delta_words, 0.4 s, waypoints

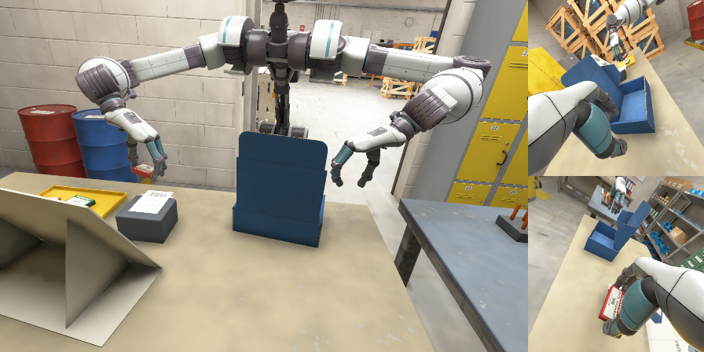R -325 355 745, -1 100 -1, 89 0 -46, 76, tips 21 11 154, 30 106 155, 6 107 154. L 259 334 691, -18 98 -4, 96 18 19, 56, tips 21 -20 153, 30 -96 155, 6 -96 155. Base. Camera 498, 3 44 90, 100 -6 0

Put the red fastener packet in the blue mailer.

R right 138 up 51 away 45 cw 7 tipright 1 close 15t501511500i500493500m500498500 L right 0t500500499i500499500m500500500 B500500500
